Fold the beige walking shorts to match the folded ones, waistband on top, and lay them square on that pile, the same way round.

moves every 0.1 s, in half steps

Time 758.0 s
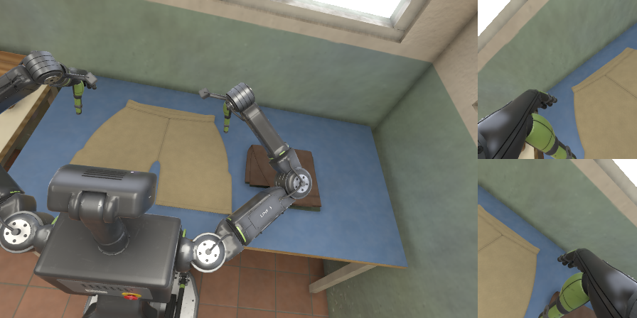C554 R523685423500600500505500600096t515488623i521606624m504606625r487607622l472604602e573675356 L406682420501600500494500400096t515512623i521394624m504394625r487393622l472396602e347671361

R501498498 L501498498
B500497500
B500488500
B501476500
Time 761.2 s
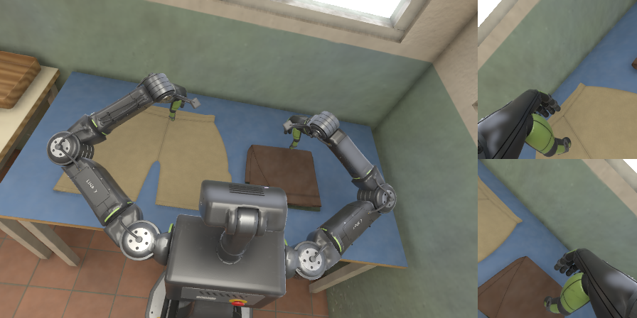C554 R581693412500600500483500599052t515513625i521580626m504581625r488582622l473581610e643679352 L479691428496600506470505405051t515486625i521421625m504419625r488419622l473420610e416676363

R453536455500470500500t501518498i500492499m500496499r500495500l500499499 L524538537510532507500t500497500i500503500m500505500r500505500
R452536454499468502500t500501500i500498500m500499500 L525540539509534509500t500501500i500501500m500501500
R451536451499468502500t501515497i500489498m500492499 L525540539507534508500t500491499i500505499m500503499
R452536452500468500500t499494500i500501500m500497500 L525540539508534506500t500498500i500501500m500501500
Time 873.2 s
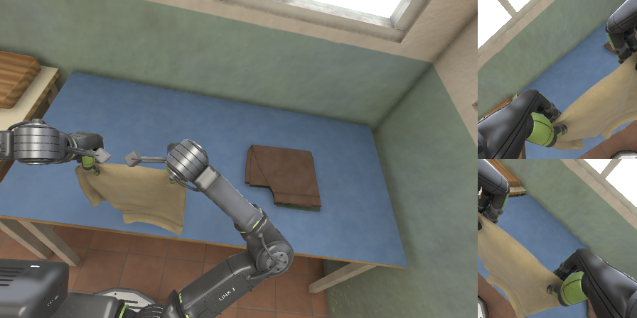C554 R487666347495600493487507599005t518532625i521553626m504551627r487548622l473549609e547661299 L439666347504600493488493401002t518466624i521447626m504451627r488453622l472451609e361641324

B500498500
B502492500
B504484500
B505477500
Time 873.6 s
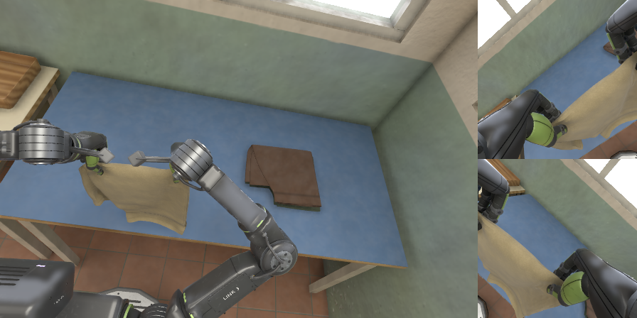C554 R490666348496600493487507599005t518532625i521553626m504551627r487548622l473549609e551661300 L442666347505600493488493401002t518466624i521447626m504451627r488453622l472451609e364641325

B506470500
B508463500
B509458500
B510453500
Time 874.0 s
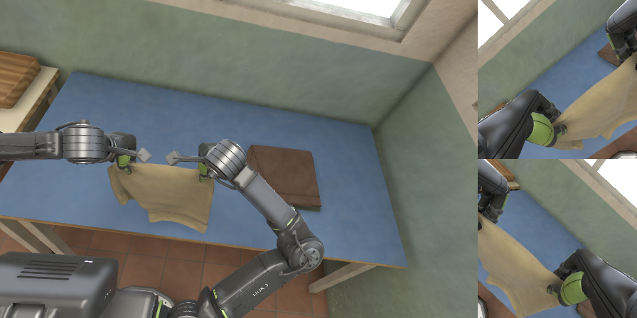C554 R508666350496600493487507599005t518532625i521553626m504551627r487548622l473549609e567661302 L460666350505600493488493401002t518466624i521447626m504451627r488453622l472451609e380641327

B511448500
B512444500
B512441499
B513438499
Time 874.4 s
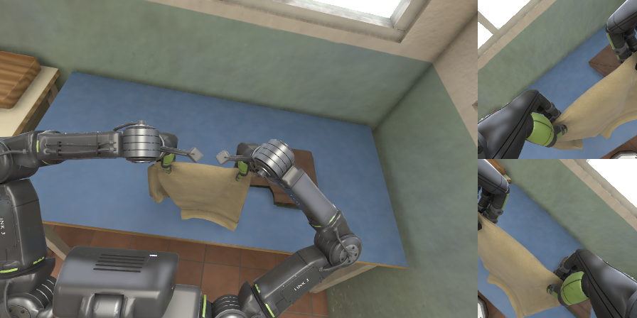C554 R534666354496600493487507599005t518532625i521553626m504551627r487548622l473549609e591661306 L486666354505600493488493401002t518466624i521447626m504451627r488453622l472451609e405641331

B513437500
B514437500
B513438500
B513438500
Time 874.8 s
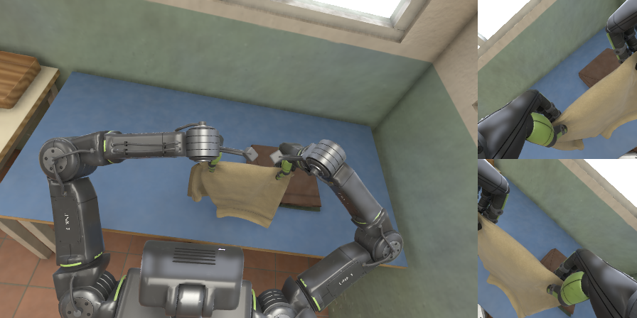C554 R562666359495600493487507599005t518532625i521553626m504551627r487548622l473549609e620661310 L515666359504600493488493401002t518466624i521447626m504451627r488453622l472451609e433641335

B513440500
B512443500
B511446500
B510452500
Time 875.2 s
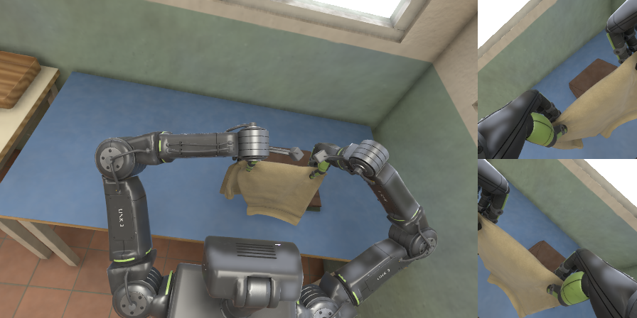C554 R588666362495600493487507599005t518532625i521553626m504551627r487548622l473549609e645661314 L540666362504600493488493401002t518466624i521447626m504451627r488453622l472451609e459641339

B510456499
B509462499
B507468500
B505475500
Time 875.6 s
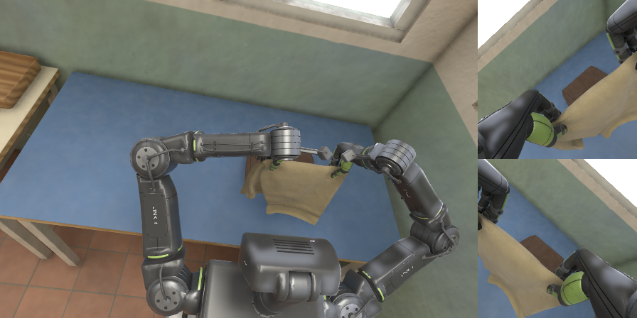C554 R604666365495600493488507599005t518532625i521553626m504551627r487548622l473549609e663661317 L556666365504600493488493401002t518466624i521447626m504451627r488453622l472451609e476641342

B504482500
B502489500
hold
hold
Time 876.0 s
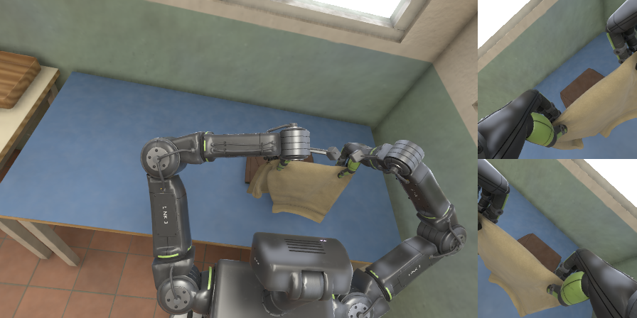C554 R608666365495600493488507599005t518532625i521553626m504551627r487548622l473549609e668661318 L560666365504600493488493401002t518466624i521447626m504451627r488453622l472451609e482641343

hold
hold
hold
R501498498
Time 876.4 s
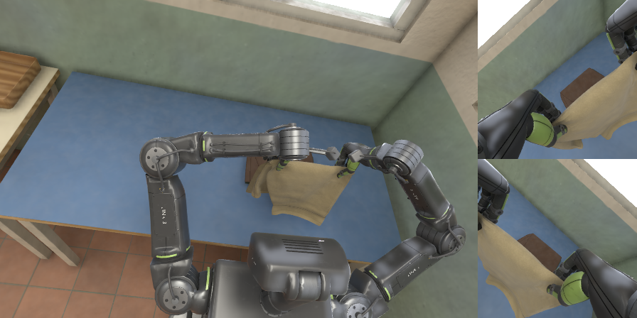C554 R608666365495600493488507599005t518532625i521553626m504551627r487548622l473549609e668661317 L560666365504600493488493401002t518466624i521447626m504451627r488453622l472451609e482641343

hold
hold
hold
hold
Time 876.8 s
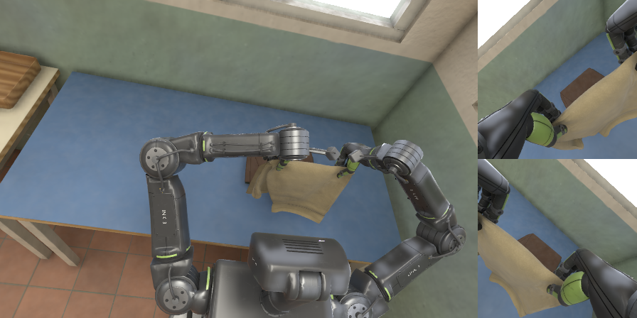C554 R607666365495600493488507599005t518532625i521553626m504551627r487548622l473549609e668661317 L560666365504600493488493401002t518466624i521447626m504451627r488453622l472451609e482641343

hold
hold
hold
hold
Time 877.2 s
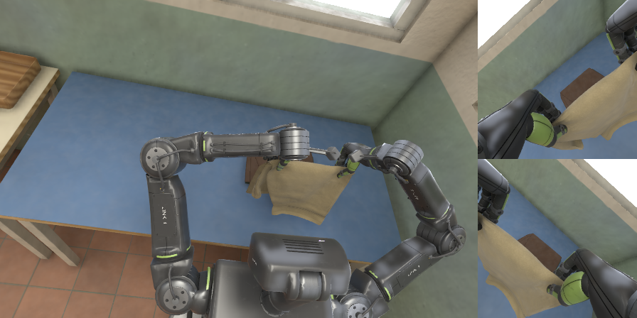C554 R608666365495600493488507599005t518532625i521553626m504551627r487548622l473549609e668661317 L560666365504600493488493401002t518466624i521447626m504451627r488453622l472451609e482641343

hold
hold
hold
hold
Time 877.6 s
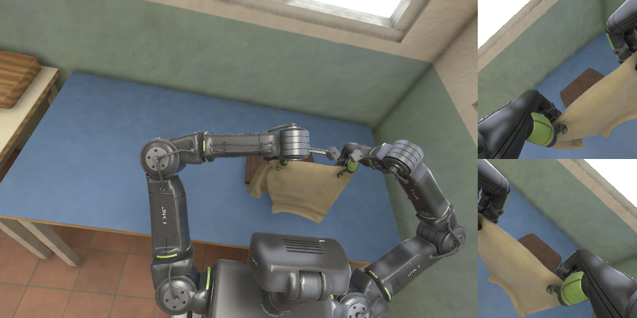C554 R608666365495600493488507599005t518532625i521553626m504551627r487548622l473549609e668661317 L560666365504600493488493401002t518466624i521447626m504451627r488453622l472451609e482641343

hold
hold
hold
hold
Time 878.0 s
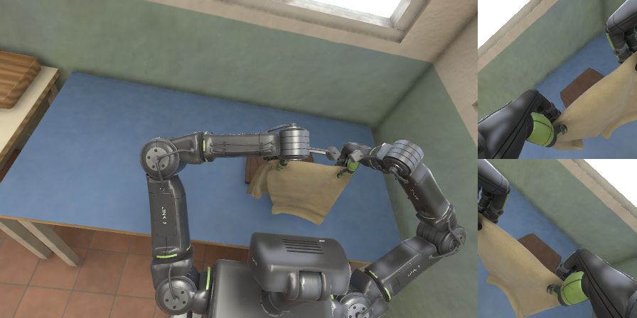C554 R608666365495600493488507599005t518532625i521553626m504551627r487548622l473549609e668661317 L560666365504600493488493401002t518466624i521447626m504451627r488453622l472451609e482641343

hold
hold
hold
hold
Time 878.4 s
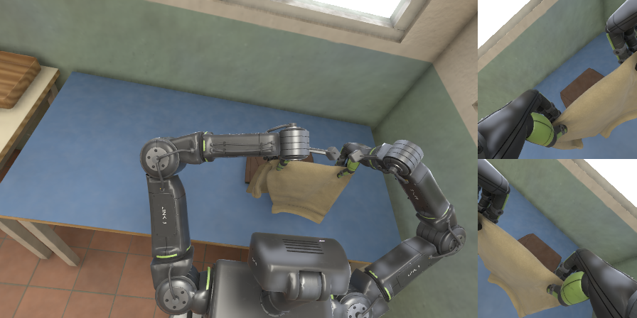C554 R608666365495600493488507599005t518532625i521553626m504551627r487548622l473549609e668661317 L560666365504600493488493401002t518466624i521447626m504451627r488453622l472451609e482641343

R501504498 L501504498
R504514500 L504514500
R507520504 L507522504
R509522504 L509524504
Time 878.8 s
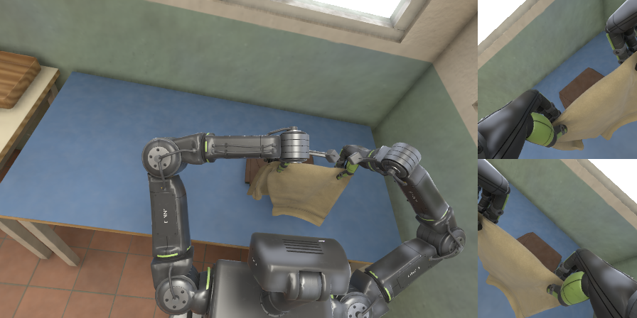C554 R609670366495600493488507599005t518532625i521553626m504551627r487548622l473549609e670663317 L562670366504600493488493401002t518466624i521447626m504451627r488453622l472451609e483643344

R510528507500498500500 L508528506
R508532511 L506532510500498500500
R505534516 L505536516
R505536522 L503538521
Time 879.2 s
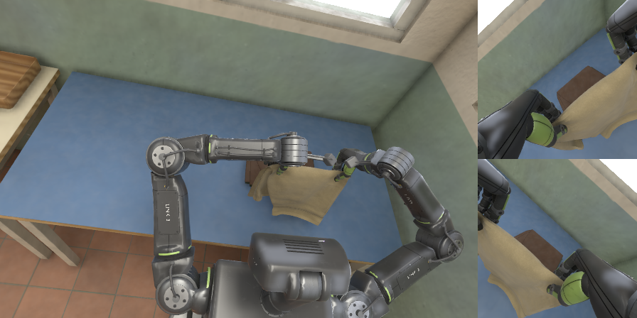C554 R611678370495600493487507599005t518532625i521553626m504551627r487548622l473549609e672668316 L564678369504600493489493401002t518466624i521447626m504451627r488453622l472451609e484646347

R503540530 L503538530
R504540538498500499500 L502540537498500499500
R505538540 L503540539
R502538541 L502538541
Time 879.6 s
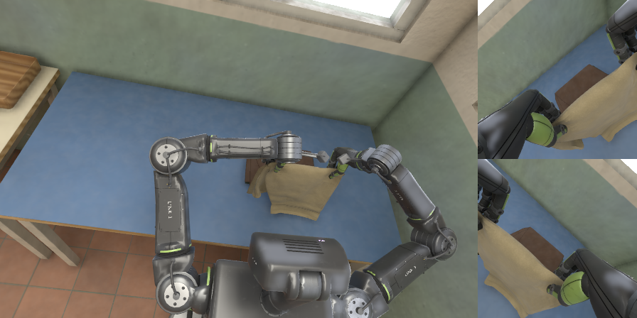C554 R613687378495600492487508599005t518532625i521553626m504551627r487548622l473549609e673672318 L565687378505600491489492401002t518466624i521447626m504451627r488453622l472451609e484652351

R500538540500500500500 L499536542500500500500e503520513
R499534542498500499500 L499534542498500499500e504520511
R501532543 L498532544e505522512
R502532546 L497532546
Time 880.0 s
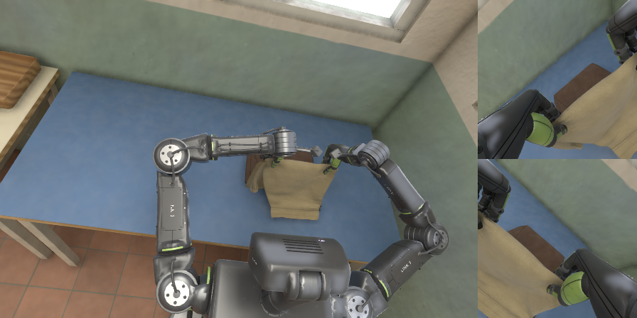C554 R613695388496599490487509599005t518532625i521553626m504551627r487548622l473549609e671676321 L566695388505599490488491401002t518466624i521447626m504451627r488453622l472451609e485657353

R500530545500500500500 L500530545500500500500
R500532545497500501500 L500532545
R500534545e486506520 L497534546498500499500
R500532545498502499500 L498534544
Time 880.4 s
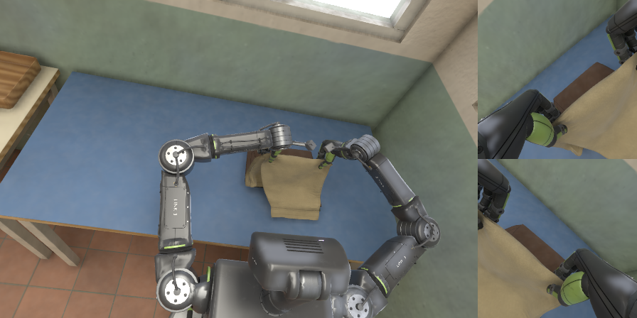C554 R614703399495599488487511598005t518532625i521553626m504551627r487548622l473549609e668678326 L566703399505599489488489401002t518466624i521447626m504451627r488453622l472451609e487662356

R500532545 L498532544498500499500
R501534543498500499500 L498532544497500501500
R501534543 L499534542
R501534543498500499500 L499534542498500499500
